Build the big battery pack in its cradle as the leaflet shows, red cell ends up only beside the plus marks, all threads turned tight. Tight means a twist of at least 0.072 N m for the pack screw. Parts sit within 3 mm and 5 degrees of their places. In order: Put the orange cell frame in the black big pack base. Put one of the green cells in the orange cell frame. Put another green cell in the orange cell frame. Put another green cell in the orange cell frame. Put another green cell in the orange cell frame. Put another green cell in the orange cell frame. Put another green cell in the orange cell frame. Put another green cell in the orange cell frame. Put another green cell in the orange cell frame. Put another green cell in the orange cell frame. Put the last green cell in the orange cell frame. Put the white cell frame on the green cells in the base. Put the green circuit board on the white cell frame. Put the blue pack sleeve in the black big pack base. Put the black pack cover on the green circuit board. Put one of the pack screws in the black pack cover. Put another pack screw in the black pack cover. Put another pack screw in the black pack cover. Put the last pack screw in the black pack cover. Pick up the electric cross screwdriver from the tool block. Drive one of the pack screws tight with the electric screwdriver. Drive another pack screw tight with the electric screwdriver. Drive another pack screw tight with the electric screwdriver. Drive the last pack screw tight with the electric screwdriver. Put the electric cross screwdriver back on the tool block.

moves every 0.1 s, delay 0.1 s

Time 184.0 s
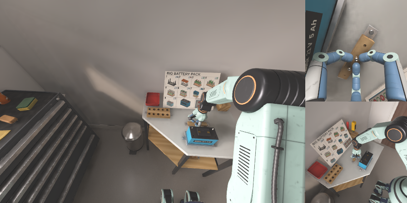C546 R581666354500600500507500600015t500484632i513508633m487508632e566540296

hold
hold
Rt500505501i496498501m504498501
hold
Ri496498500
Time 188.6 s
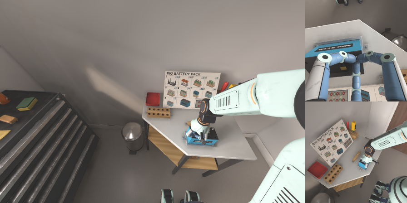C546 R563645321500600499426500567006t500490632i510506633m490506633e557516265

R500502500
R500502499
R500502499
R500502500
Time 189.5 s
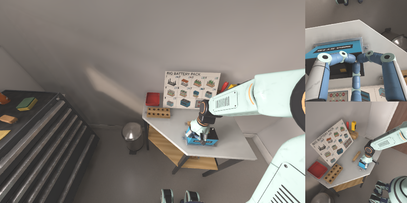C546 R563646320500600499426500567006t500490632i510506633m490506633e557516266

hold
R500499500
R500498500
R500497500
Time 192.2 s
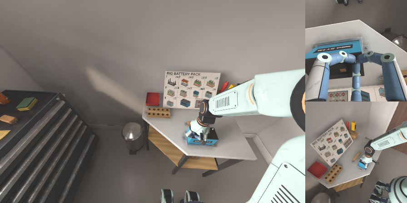C546 R563646320500600499426500567005t500490632i509506633m490506633e557516266

Ri498498499m503500498
hold
hold
R500501500t500501500i499499499m501499499
Rt500500501i499500500m499499501
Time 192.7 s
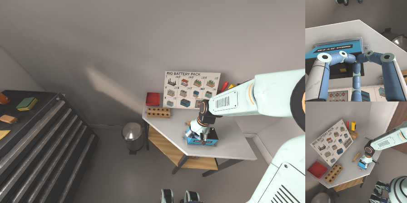C546 R563646321500600499426500567005t500490632i510505633m491506632e557516266

Rt500498500i502502500m497501501
Rt500498499m498501500
Rt500498499
hold
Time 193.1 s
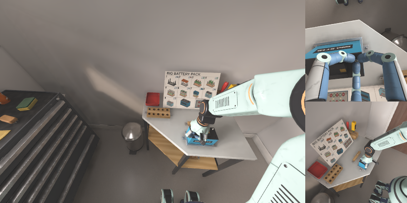C546 R563646320500600499426500567010t500487632i512507633m489507632e557516266

hold
Rm499500500
Rt500499501
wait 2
R500490501
R501480502501502500500t500498500i502501500m499501500
R506478507501506500500
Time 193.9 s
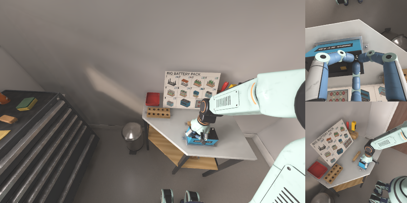C546 R563642321500600500426500568012t500486633i512507633m488507633e556515262

R511480514500511500500
R515489519499514500500m499500500
R517498521499516500500
R517503522500517500500
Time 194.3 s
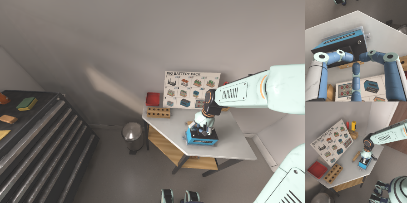C546 R570636328500600500442500581015t500484633i514508633m487508633e558516265

R517504522500517499500
R517505522500517499500
R517506522500517500500
R517508522501517500500
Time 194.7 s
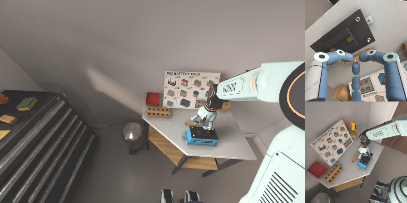C546 R577639338500600499465501594015t500484633i514508633m487508633e561520273

R518509521501517500500
R517509521500517500500
R517511521500516500500
R516516521501516499500
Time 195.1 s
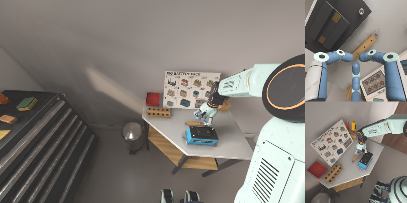C546 R585643347499600499490501599015t500484633i514508633m487508633e565526282

R515522519501514499500
R510529513500510500500
R505533507500506500500
R502528503
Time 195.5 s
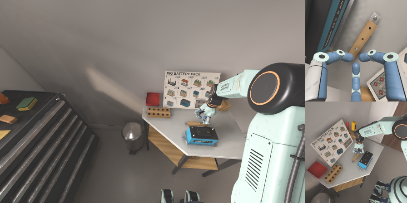C546 R590655353500600499506501600015t500484633i514508633m487508633e569535291

R501518501
R500509499
hold
hold
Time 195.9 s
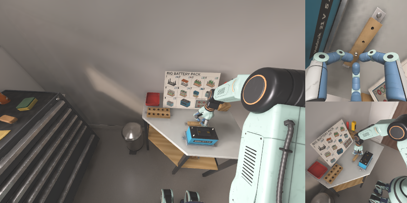C546 R590660353500600499506501600015t500484633i514508633m487508633e570538294

hold
R500505500
R500510500
R500513500
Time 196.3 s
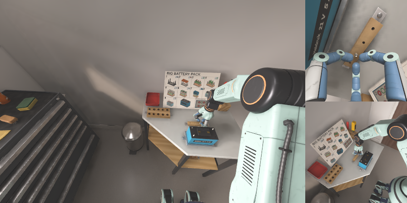C546 R590662353500600500506500600015t500484633i514508633m487508633e570539294

R499513500
R499509500
R500506500
hold
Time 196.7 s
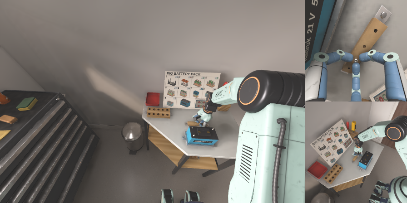C546 R590666354500600500506500600015t500484633i513508633m487507632e571541296

hold
Rt500505500i496497500m504498500
hold
Ri496498500m504498500
Rt500504500i496498500m504498500
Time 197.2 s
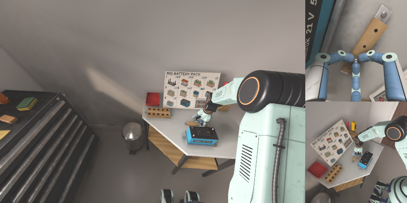C546 R590666354500600500506500600007t500489632i510506632m490506632e571541296

Rt500499500i499500500m501500500
Rt500500499i498499498m501499498
hold
Ri499499499m501499499
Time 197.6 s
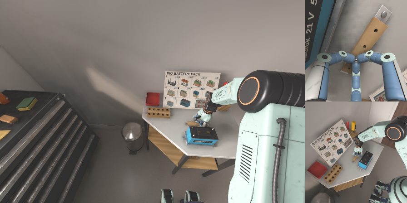C546 R590666354500600500506500600006t500489632i509505632m490505632e571541296

hold
hold
R500497500
R500492500
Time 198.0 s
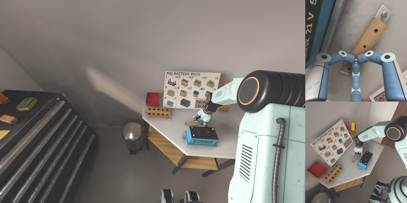C546 R590666353500600500506500600006t500489632i510505632m490505632e570541296

R500486500
R500480499
R501471495500496500500
R502464491500492500500
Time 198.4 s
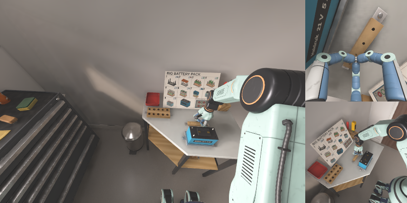C546 R590659353500600500505500600006t500489632i510505632m490505632e569535291

R502467487500488500500
R502474485500485500500
R502480484500483500500
R503484483500483500500
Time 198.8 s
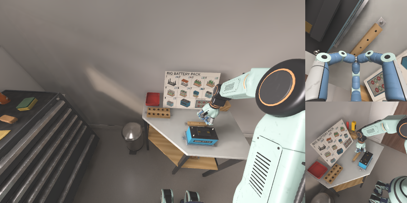C546 R591646347500600501486499599006t500489632i510505632m490505632e568527282

R503486482499483500500
R503489482499482500500
R502491482500482500500
R502493482500483500500
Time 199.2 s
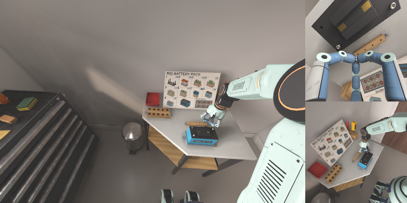C546 R592640339500600500459500591006t500489632i510505632m490505632e567522275

R503496481499482500500
R503498481499482500500
R503499482500482500500
R503501482500482499500
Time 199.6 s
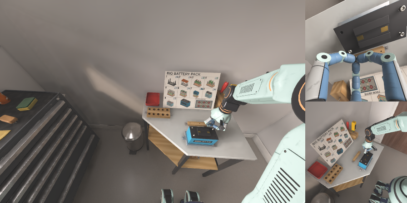C546 R593638331500600500436500577006t500489632i510505632m490505632e566519269

R503503481500482499500
R503505482499483500500
R502505485499485500500
R502505487500487500500
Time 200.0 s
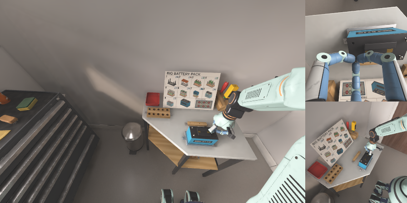C546 R594640323500600500418500557006t500489632i510505632m490505632e565517266

R502505489500489500500
R501504491500492500500
R501502495500495500500
hold
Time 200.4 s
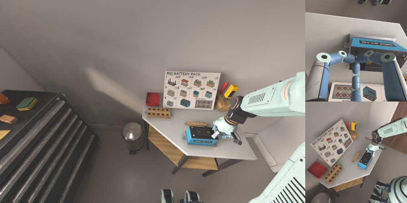C546 R595641319500600500410500544006t500489632i510505632m490505632e566516265

hold
hold
R500501500
R499502499
R499503498
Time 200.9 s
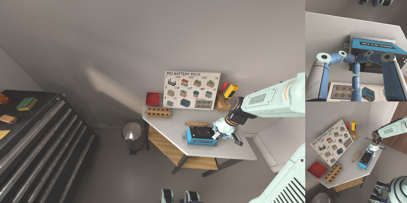C546 R595642318500600500410500544006t500489632i510505632m490505632e566517265

R500504499
R501505500
R500504500
R500503500
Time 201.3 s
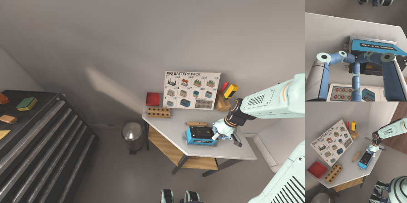C546 R595644318500600500410500544006t500489632i510505632m490505632e566517266

R500503500
R500503500
R500502500
R500502500
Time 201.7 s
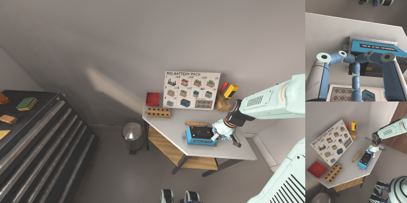C546 R595645318500600500410500544006t500489632i510505632m490505632e566517267

R500502500
hold
R500501500
hold
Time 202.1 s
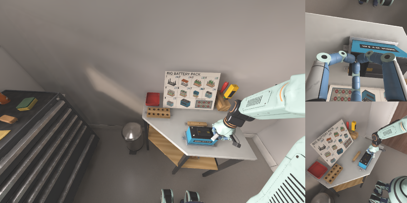C546 R595646318500600500410500544006t500489632i510505632m490505632e567518267

hold
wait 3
R500501500i499500500m501500500
Rt500498500i501501500m499501500
hold
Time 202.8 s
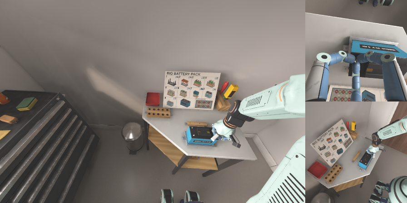C546 R595646318500600500410500544007t500488632i510505632m490506632e567518267

hold
Ri501500500m499500500
Ri501500500
R500494500m499500500
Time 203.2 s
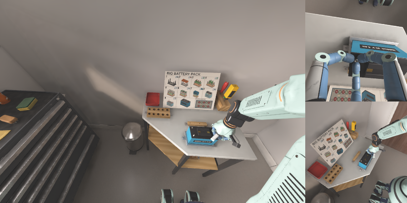C546 R595646318500600500410500544009t500487632i511506632m489506632e567518267

R500485500i501501500
R500480500t500499501m500501501
R500481500
R500486500
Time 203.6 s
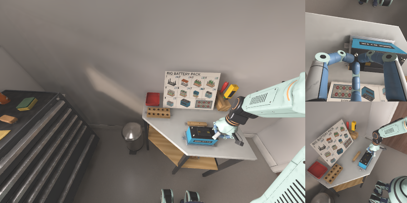C546 R595638318500600500410500544011t500486632i512507632m488507633e565515263

hold
hold
hold
Rt500497502i502502503m497501502
Rt500484511i515509512m485508511
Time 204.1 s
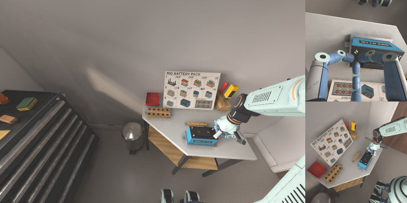C546 R595637318500600500410500544011t500486633i512507632m488507633e564515262

Rt500463517i536521518m464521517
Rt500444512i546527512m454527512
Rt500454503i541524503m459524503
Rt500470497i528516497m472516497
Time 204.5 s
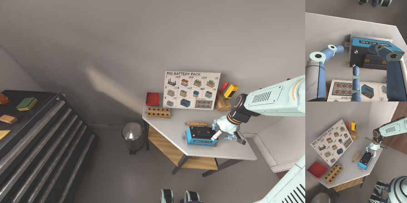C546 R595637318500600500410500544103t500439650i551530650m449529650e564515262

Rt500486497
Ri506503498
hold
B500499500
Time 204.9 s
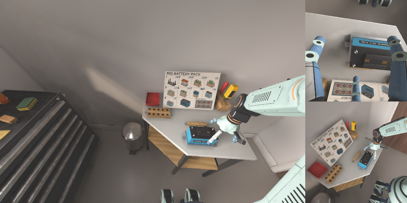C546 R595637318500600500410500544142t500418647i571541647m429541647e564515262

B500496500
B500492500
B500488500
B500485500
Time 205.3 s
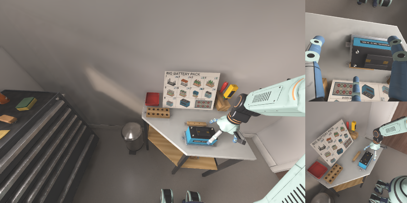C546 R595637318500600500410500544142t500418647i571541647m429541647e565515262

B501481500
B501477499
B501475499
B501472500
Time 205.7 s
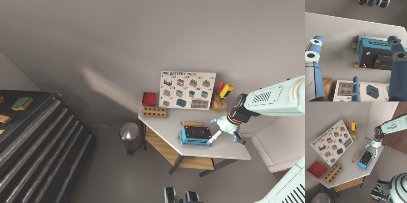C546 R595637318500600500410500544142t500418647i571541647m429541647e566515262

B501469500
B501467499
B501465499
B501464500
